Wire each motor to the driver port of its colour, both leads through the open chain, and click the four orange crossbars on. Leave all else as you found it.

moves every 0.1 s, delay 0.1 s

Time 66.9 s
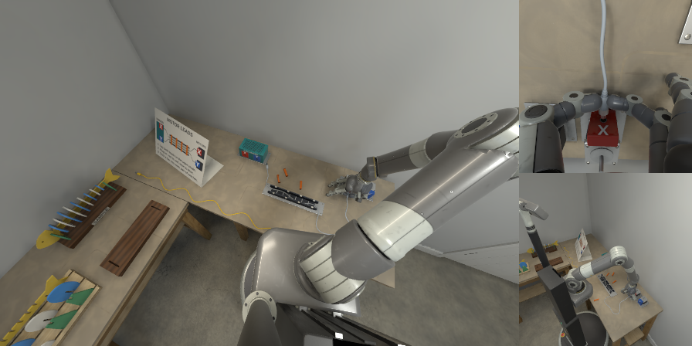C558 R619711353500600500407500537005t500483657i530594677m500512660r470594676e608555306

R501500503
R501500502
R501500502
R501501502
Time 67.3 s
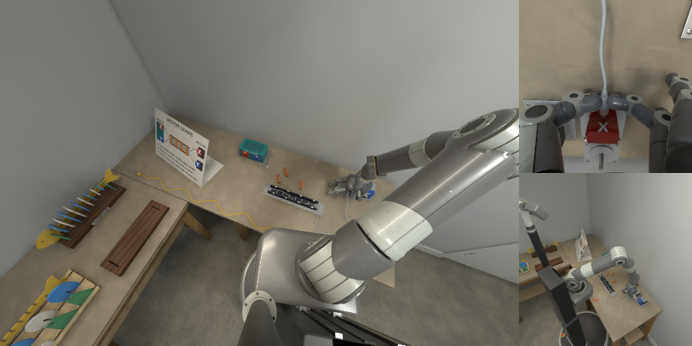C558 R620711354500600500407500537005t500483657i530594677m500512660r470594676e608556307

R501501503
R501500504
R502499505
R503499507
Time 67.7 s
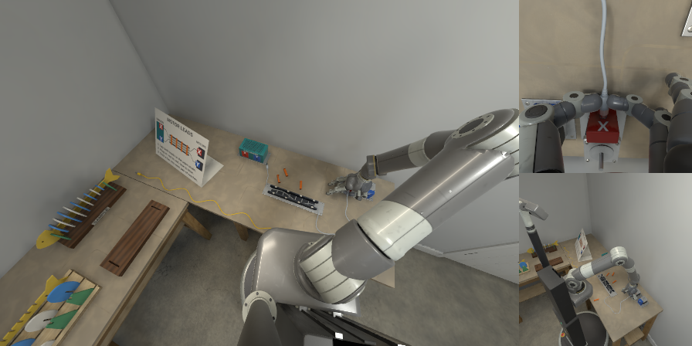C558 R620711355500600500407500537005t500483657i530594677m500512660r470594676e609556307

R503499508
R504499509
R504500511
R504500510
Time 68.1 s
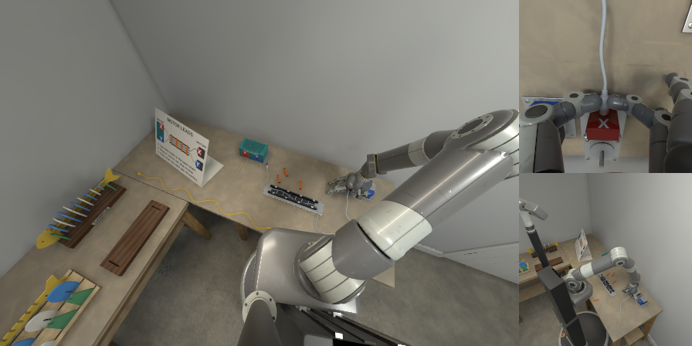C558 R621711357500600500407500537005t500483657i530594677m500512660r470594676e609557308

hold
R502499505
R501499503
R500500500
